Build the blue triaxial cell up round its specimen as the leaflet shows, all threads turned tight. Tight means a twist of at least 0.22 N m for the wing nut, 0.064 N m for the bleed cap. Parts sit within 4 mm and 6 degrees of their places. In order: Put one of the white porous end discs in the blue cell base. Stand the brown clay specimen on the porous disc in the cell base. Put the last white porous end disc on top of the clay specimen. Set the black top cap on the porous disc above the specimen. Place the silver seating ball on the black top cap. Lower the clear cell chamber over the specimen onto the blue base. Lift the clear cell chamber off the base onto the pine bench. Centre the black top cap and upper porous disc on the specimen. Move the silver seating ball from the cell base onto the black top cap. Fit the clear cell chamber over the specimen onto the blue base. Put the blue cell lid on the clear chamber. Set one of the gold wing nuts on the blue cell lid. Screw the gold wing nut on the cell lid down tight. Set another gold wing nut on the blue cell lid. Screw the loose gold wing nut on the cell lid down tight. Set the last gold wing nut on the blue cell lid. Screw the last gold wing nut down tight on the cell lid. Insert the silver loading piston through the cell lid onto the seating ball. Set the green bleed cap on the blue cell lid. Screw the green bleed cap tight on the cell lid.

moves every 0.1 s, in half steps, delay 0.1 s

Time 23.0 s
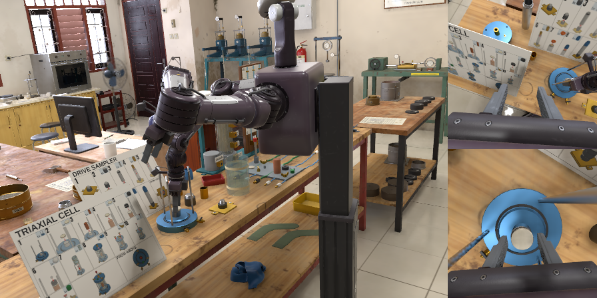C516 R438672634490599501506499600050e497561669 L430599571454587520539500592050e470544486

R502414501
R504402502
R504394502
R504394502
R504394502
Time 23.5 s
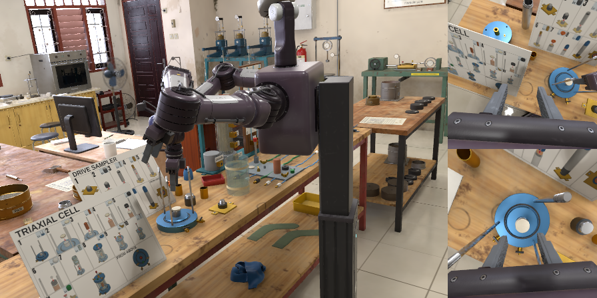C516 R438645634489599501506499600050e500545674 L430599571454587520539500592050e470543486

R507396504
R515404518500506500500
R527420538500512500500e534454530
R545458564498516499500
R558494582499522497500
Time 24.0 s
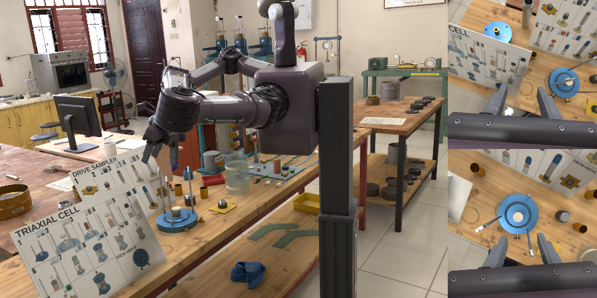C516 R444623642489599502514500599050e509532683 L430599571454587520539499592050e470544486

R563514589501524498500
R562518587500524500500
R563518585498526499500
R566518584499526497500e564510554
R567516582501524498500e567510548
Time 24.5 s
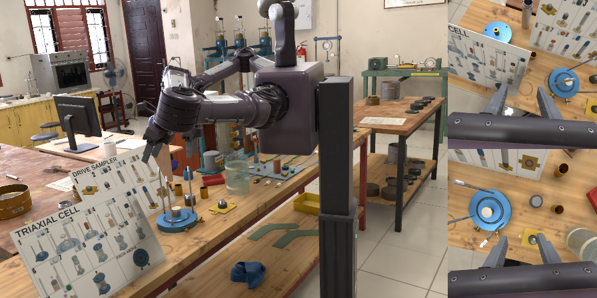C516 R460627666491600503537500593050e526535701 L430599571454587520539500592050e470544486

R567516582500524500500e571516546
R567518582500524500500e574516540
R568518581500524500500e573516533
R570516580501524498500
R571516578501524498500
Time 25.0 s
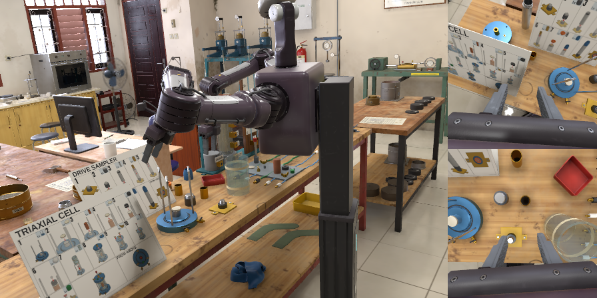C516 R479632689492600505557500582050e548540712 L431599571454587520539500592050e470544486

R572516576500526500500
R575518575500526500500
R576518574500524500500
R577516572501524498500
R578516570501524498500
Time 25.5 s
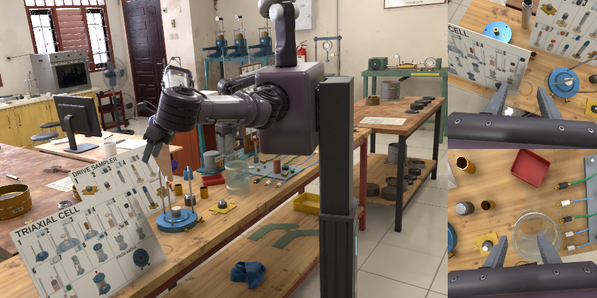C516 R501638712494600507577500564050e573549716 L431599571454587520539500592050e470544486

R577516567500524500500
R581518565500524500500
R580522562500524500500
R580528562501524498500
R579532559501524498500
